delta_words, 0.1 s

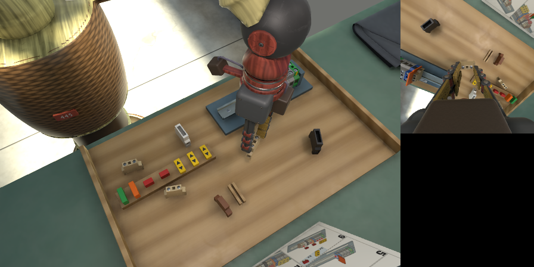R 80 513 284, 1 100 -1, -48 0 -87, 33. Camera 644, -4 87 50, 100 5 0

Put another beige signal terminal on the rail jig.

R right 7 up 5 away 44 ccw 18 tipleft 1 close 9
